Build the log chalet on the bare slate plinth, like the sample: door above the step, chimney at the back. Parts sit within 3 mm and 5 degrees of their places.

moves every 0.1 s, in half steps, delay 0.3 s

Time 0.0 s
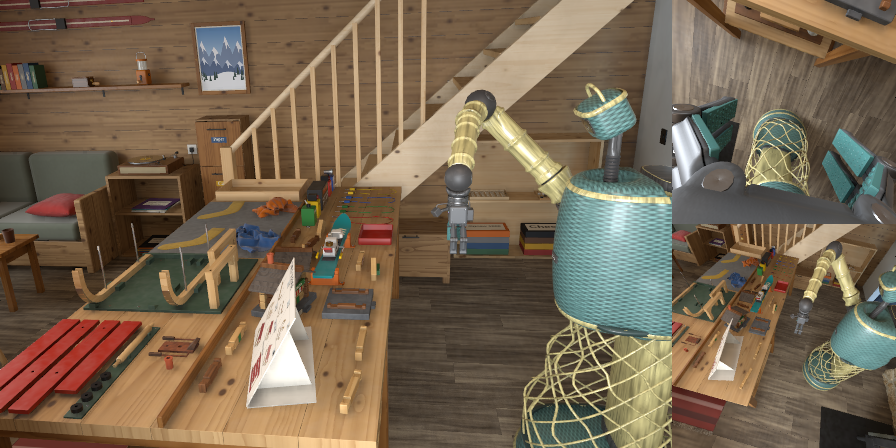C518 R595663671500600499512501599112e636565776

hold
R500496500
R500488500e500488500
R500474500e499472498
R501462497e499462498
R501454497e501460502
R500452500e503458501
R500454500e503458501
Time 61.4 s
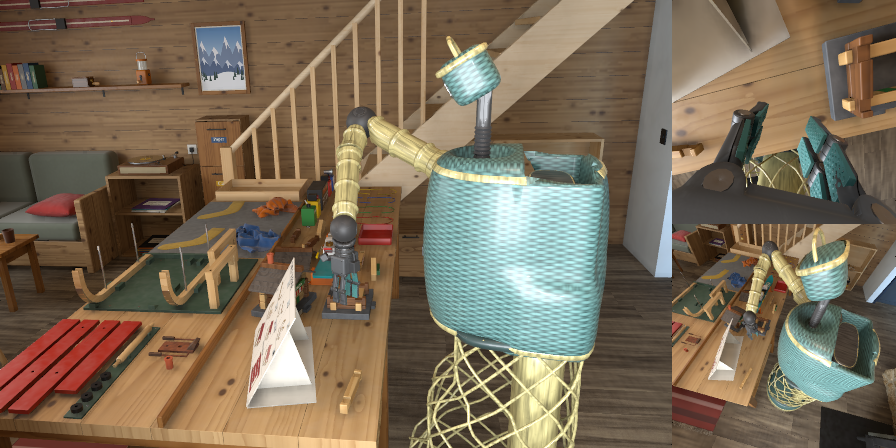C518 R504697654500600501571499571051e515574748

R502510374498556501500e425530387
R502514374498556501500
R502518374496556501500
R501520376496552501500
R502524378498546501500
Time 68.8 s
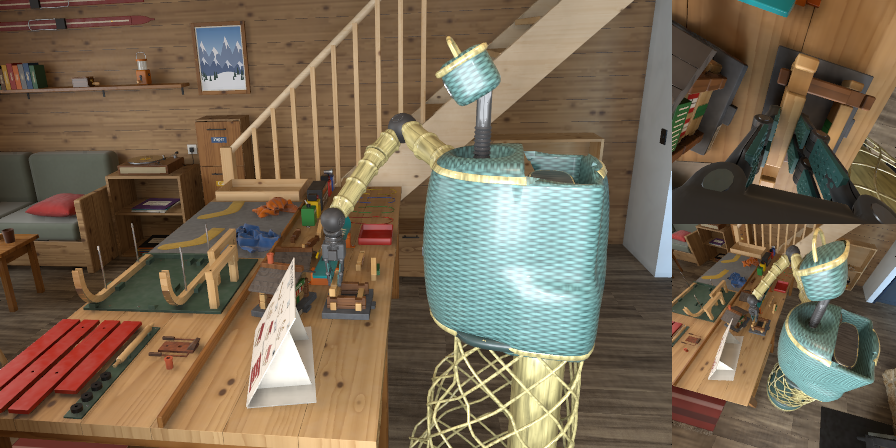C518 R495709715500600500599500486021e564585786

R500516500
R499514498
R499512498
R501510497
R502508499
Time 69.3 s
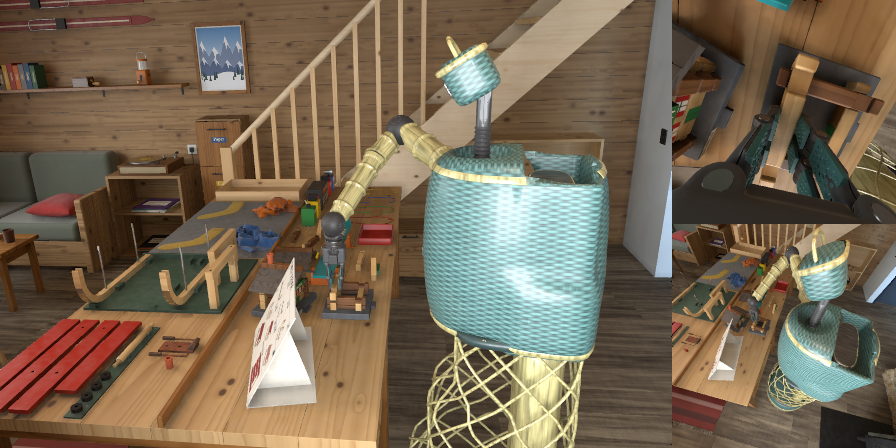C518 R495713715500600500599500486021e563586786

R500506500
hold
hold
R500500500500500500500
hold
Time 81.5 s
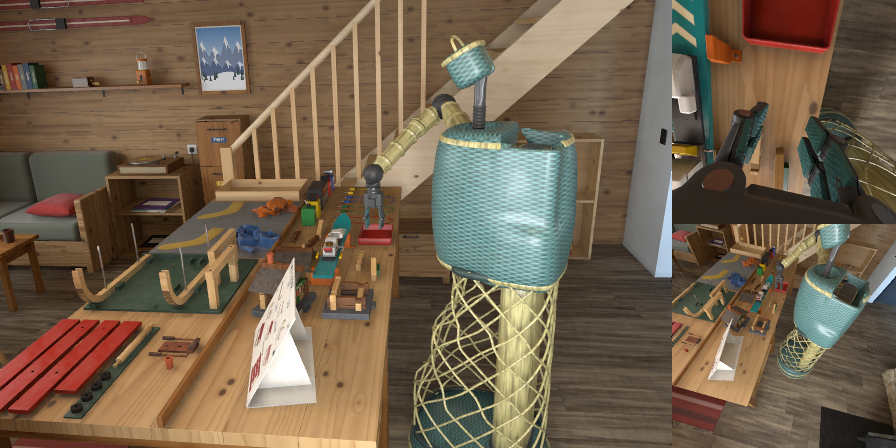C518 R539699838500600500595500469052e624579894

R466506452492494502500
R456510434487488504487
R451520423482484503500
R448530422478482505500
R457542438482486503500
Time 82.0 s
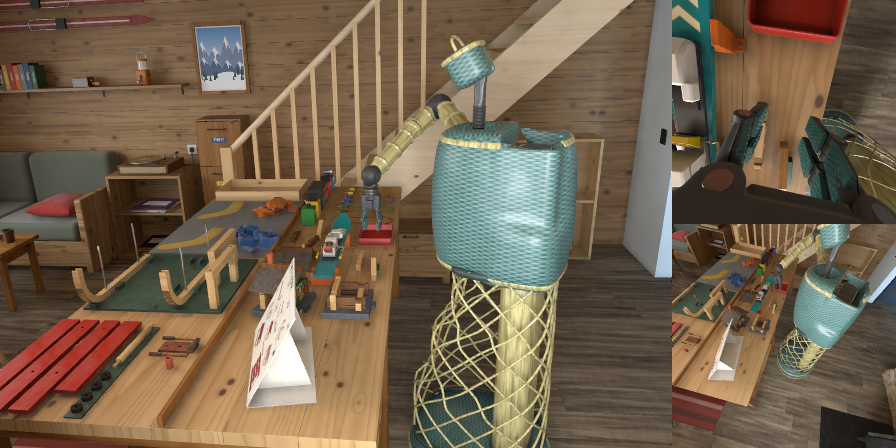C518 R534699830499600496596500472051e614579892

R469548455487490504500
R483546474
R495536491
R499524498
R499512498
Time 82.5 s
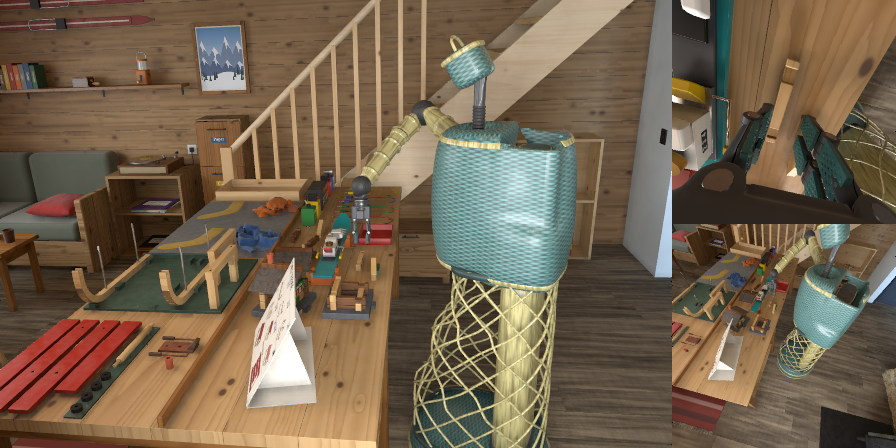C518 R523709814498598483599499484039e599586890

hold
R500502500500498500500
hold
R500500500500500500500
hold
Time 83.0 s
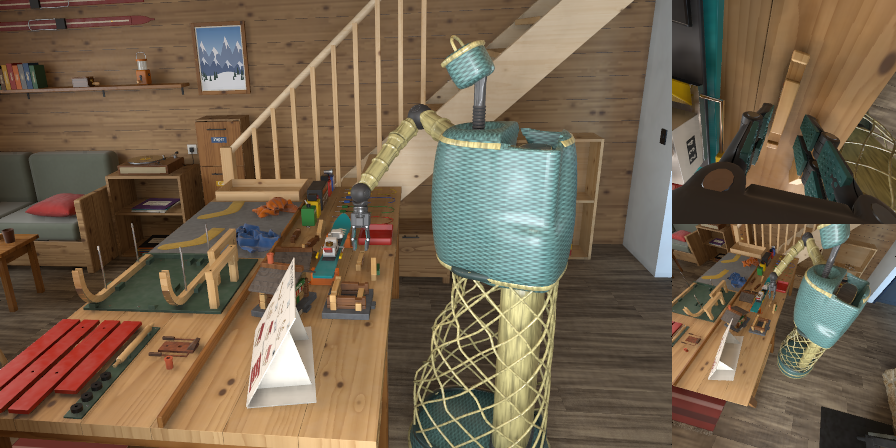C518 R522714813497598482599500484039e596589889

hold
R500510500
R498524501e497520505
R497538503e490528503
R497544503
R498544501
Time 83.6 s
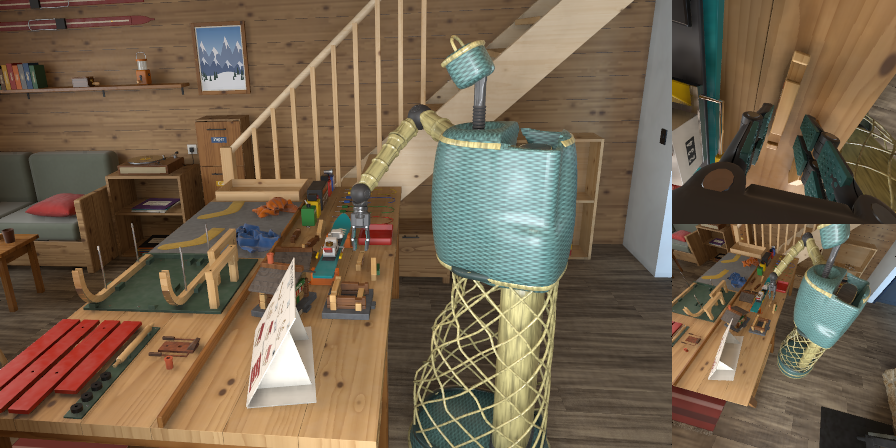C518 R522716813497598481599500485038e596591890

R500534500
R500524500
R500514500
hold
hold
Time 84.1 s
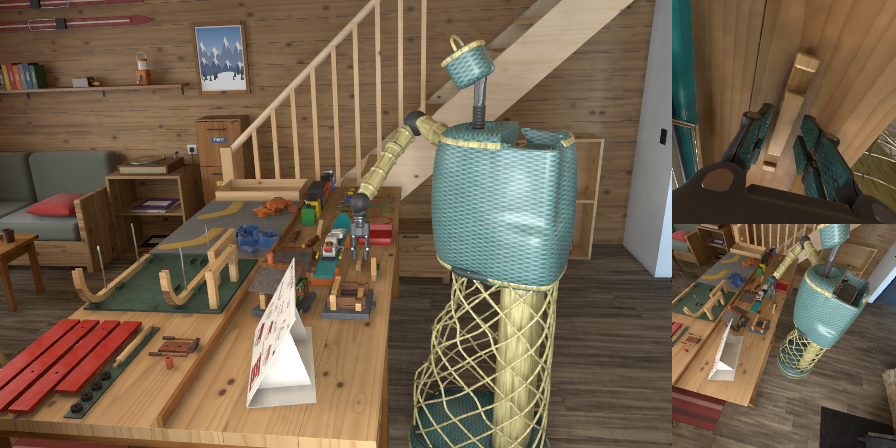C518 R522726814498598481599500485039e592597889

R500500500500500500475
hold
hold
R501500497
hold
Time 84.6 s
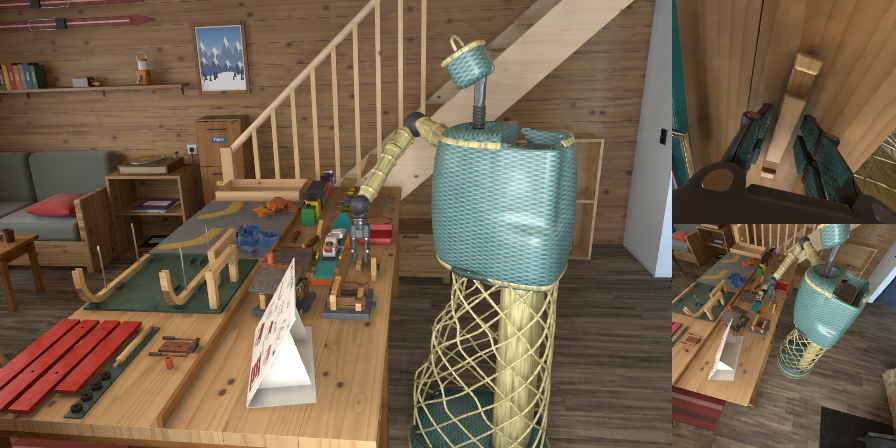C518 R522728814497598482599500485032e591598889

hold
hold
R500484500
R499464498
R499442484
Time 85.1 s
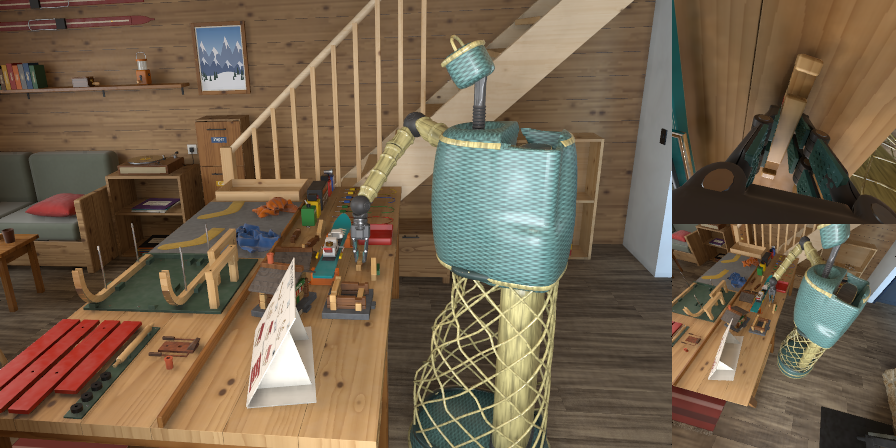C518 R522728814497598481599500485021e591598889

R498430467
R496432440
R495442418
R495456405
R496464399
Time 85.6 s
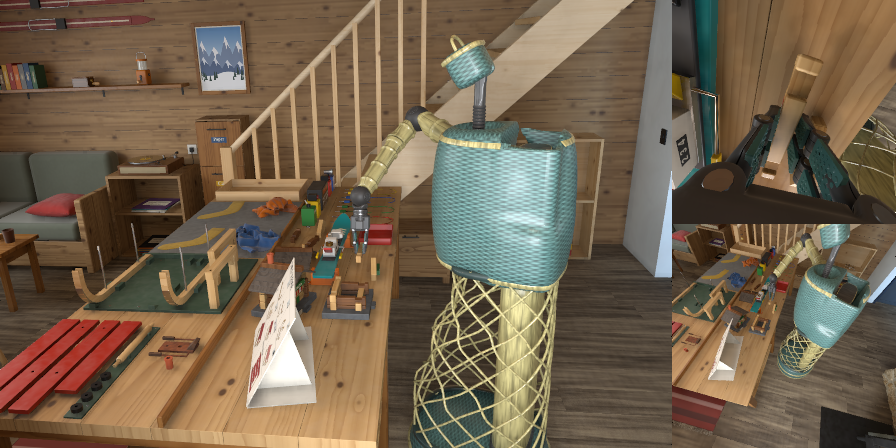C518 R522713807497598482599500485021e592589887

R496470399e435486460
R497474396498498501500e434490458
R497480396
R497484396
R496486394
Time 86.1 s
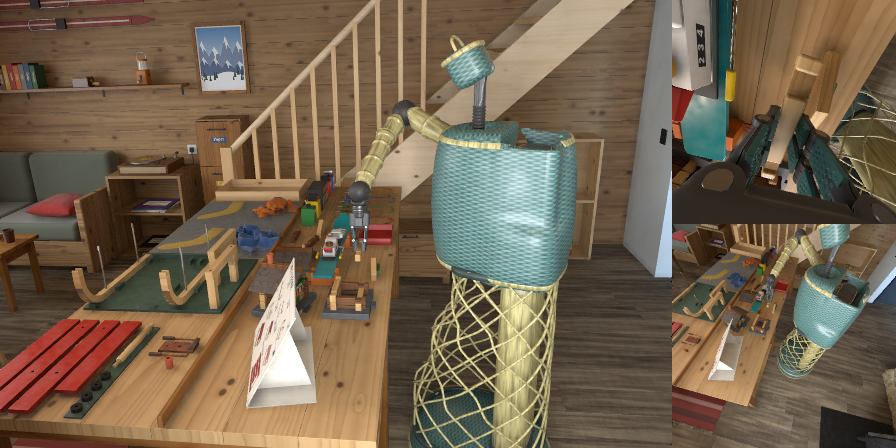C518 R521704780498598482599500485021e573582876

R496488394498500501500
R496490394
R496492394
R498496394
R498498394
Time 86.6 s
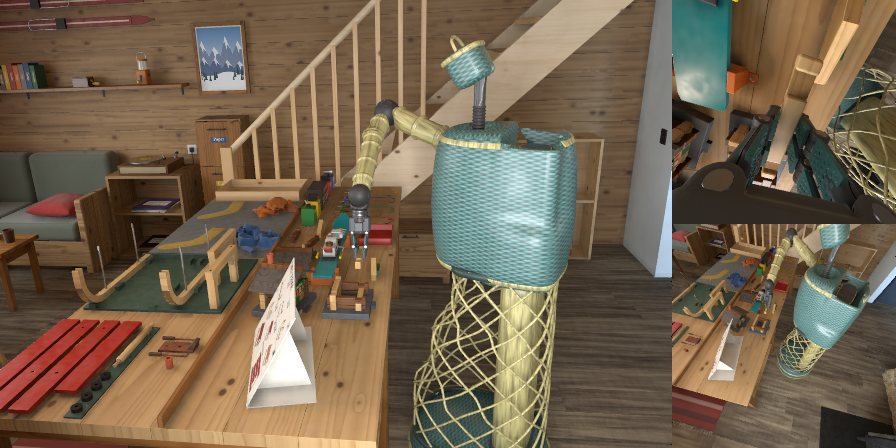C518 R519700751498598482599500486021e552579857

R496500394e437514419
R496504401
R499510408498498501500
R498516427
R500526458
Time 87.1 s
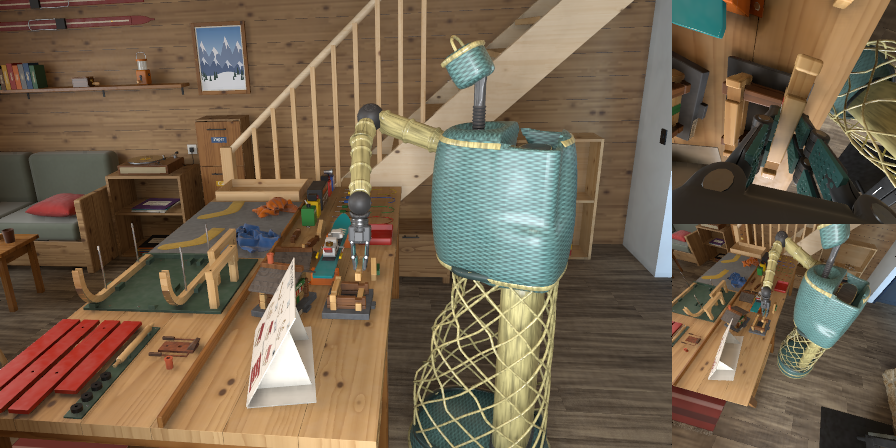C518 R518700722498598482599499486021e533581833

R500532487
R500526500
R500514500
hold
R500502500
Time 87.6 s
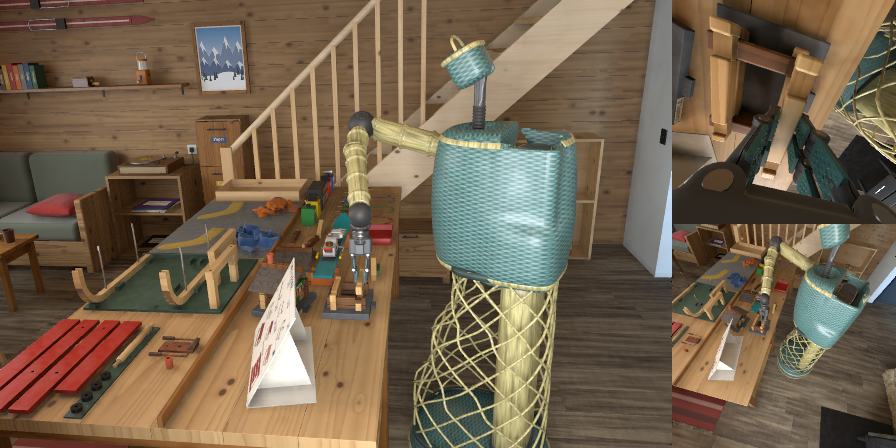C518 R518707712498598481599500486021e526587823

hold
R501500502
hold
hold
R499500504
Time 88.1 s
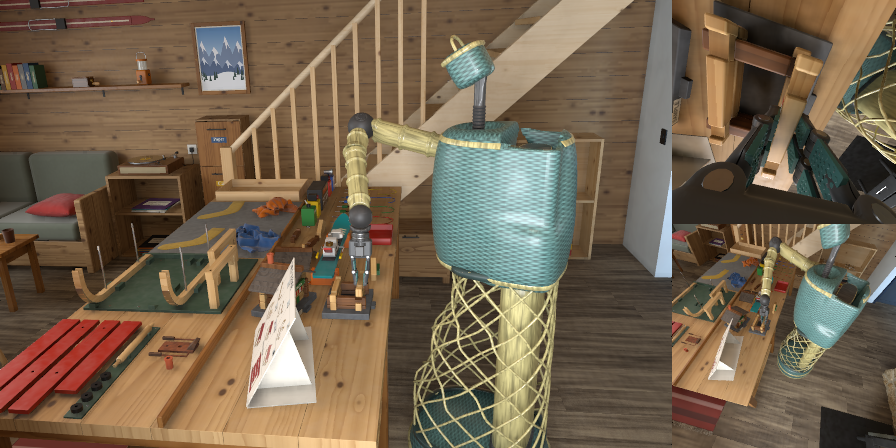C518 R518708712498598481599500486021e526587823

R499502509
R499508509
R498512507
R497514503
R498514501
R500514500501502502500
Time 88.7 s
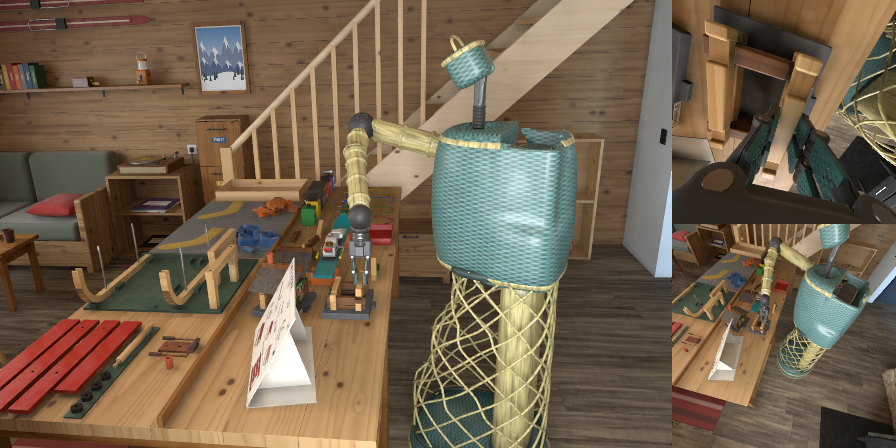C518 R518709714498598481599500486021e527588825

R500514500
R500514500500500500500
R500512500
R500508500
R502506499
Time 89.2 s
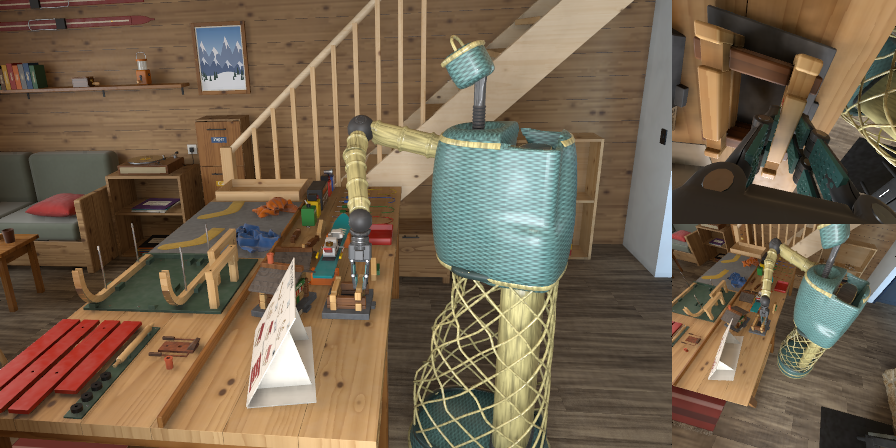C518 R517713714497598481599500486021e526591824

hold
hold
hold
R500500500500500500530
hold
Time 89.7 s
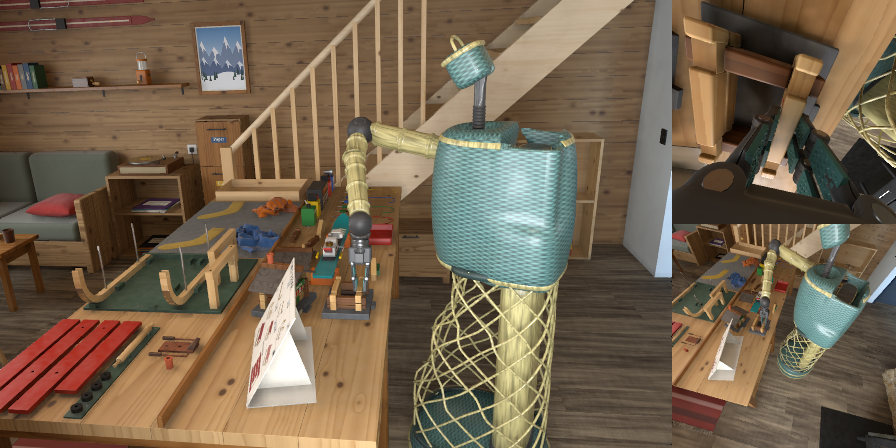C518 R517715714497598482599500486021e525592823

hold
hold
hold
hold
R500484500
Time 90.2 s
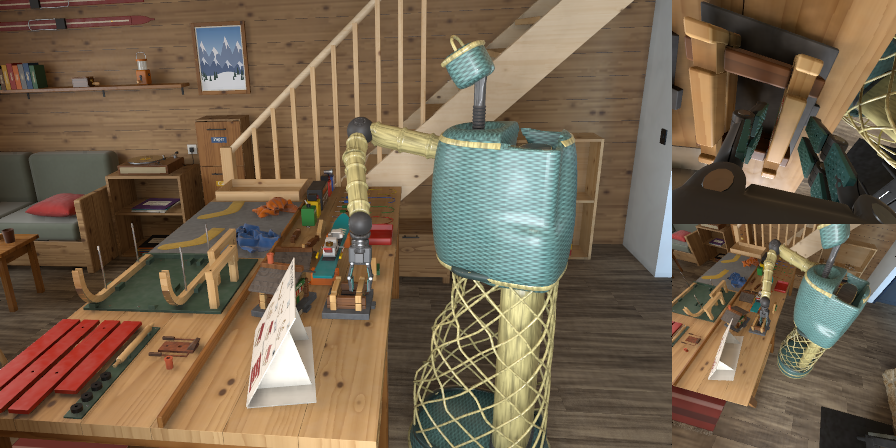C518 R517715714497598482599500486052e525592823

R499464503
R493446519
R487438540500502500487
R480442565502502499500
R474456584502502499500e553472576
R469468594502504499500
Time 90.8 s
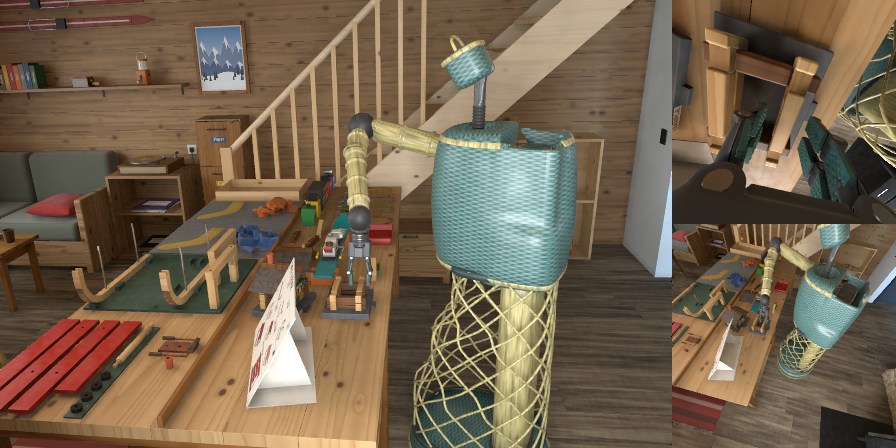C518 R516706717497598482599500486052e530583829

R468474598504504499500
R468476598504504499500
R466476599504504499500
R467480601506504498500
R467484601506506498500
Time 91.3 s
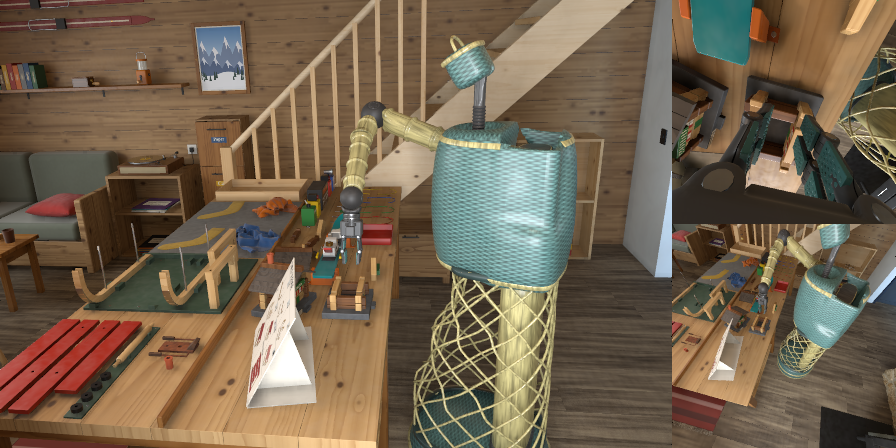C518 R509695741497599484598500483038e546577849

R467486601504506499500
R468486600504504501500
R468488598506504500500
R468490598506506498500
R466492599504506499500
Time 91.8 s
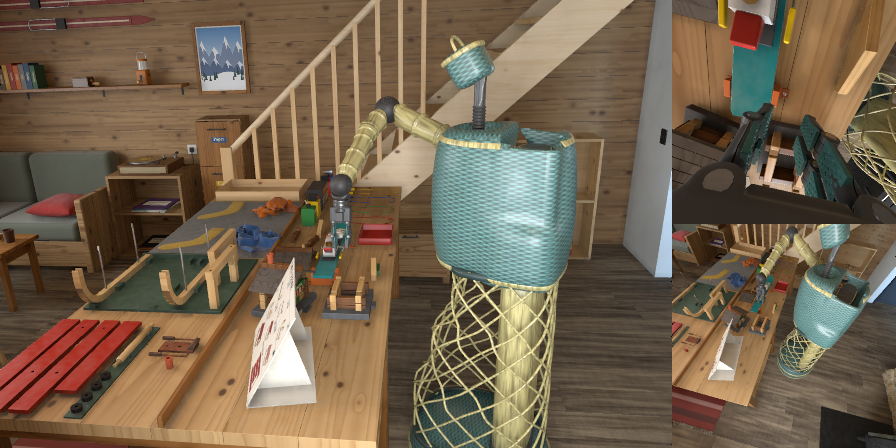C518 R501691766497599486598500478039e558576862

R468494600504504499500
R468494600506506498500
R467496601506506500500
R468498598506504500500
R468500598506504498500
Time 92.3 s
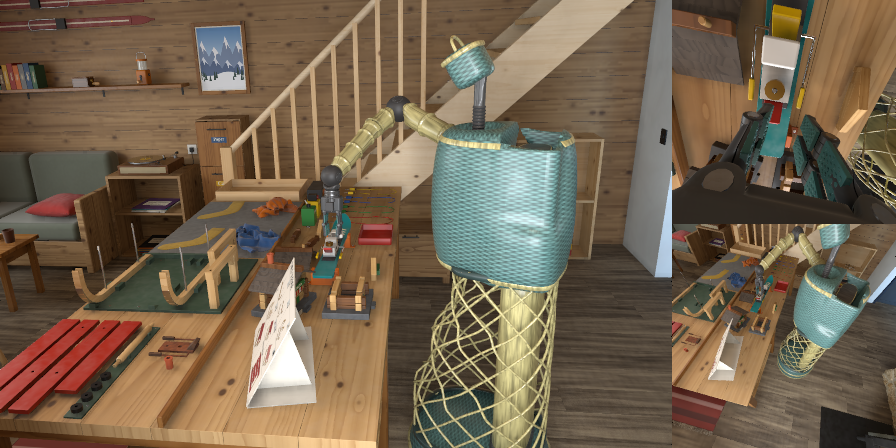C518 R491688797498599490596499474038e573577874

R466502599504506499500
R467504601504506501500
R468508600504504501500
R468510598506504498500
R469514596506506498500
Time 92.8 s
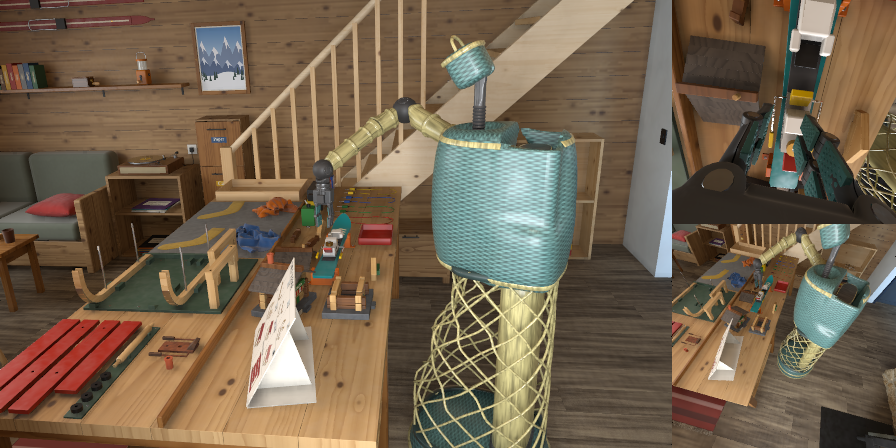C518 R482688825499600494595499469038e579581879

R468518598
R469526596504504501500
R469532596504504501500
R471542587504504499500
R472552578504504499500
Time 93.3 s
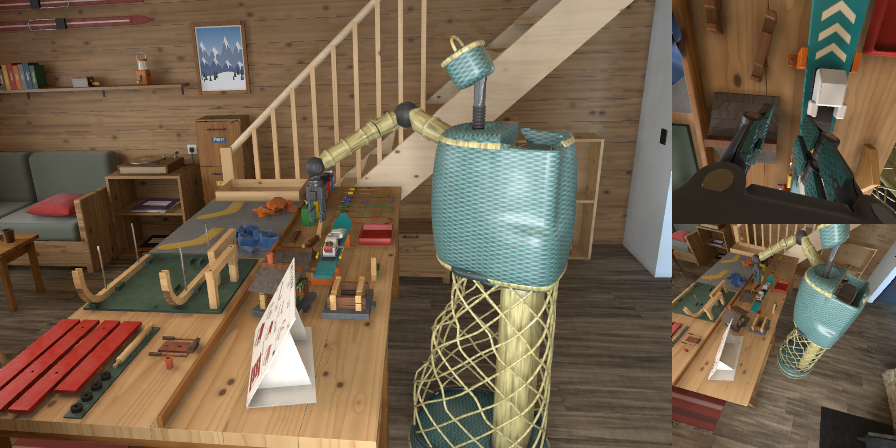C518 R474692853499600497594500465038e579587881

R479560559504502501500
R487564538
R493556517
R497542503
R499524498
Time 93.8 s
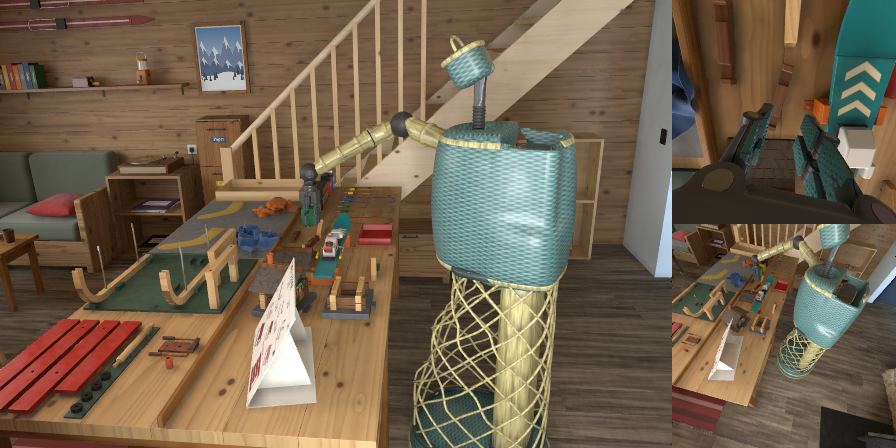C518 R467704873500600499593499462038e575597881

R501512497
R499504498
hold
hold
hold
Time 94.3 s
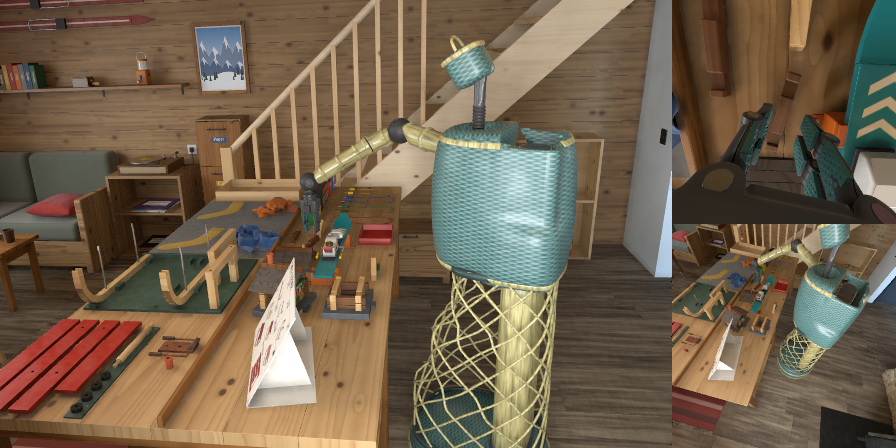C518 R466714876500600500593500462039e572603880

hold
hold
R499498498
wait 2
R499500498
hold
R499502498
R500510500
R498522501
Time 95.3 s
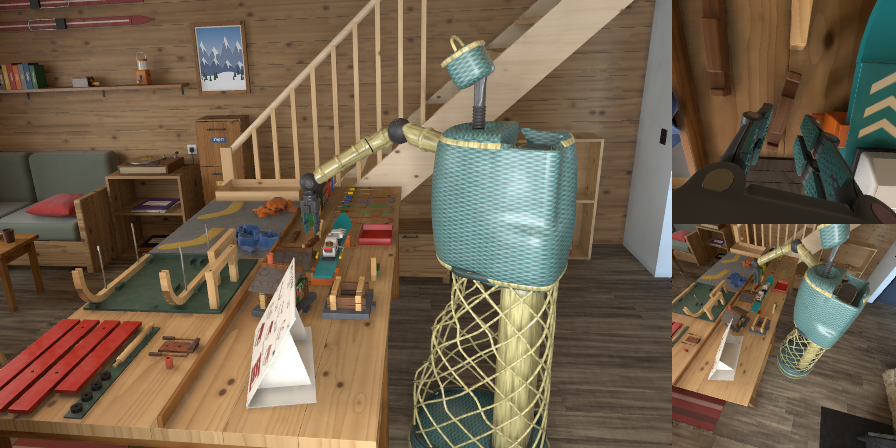C518 R466714875500600500593500462039e572603880

R496536501
R498546501
R500544500
R499536498
R499524498
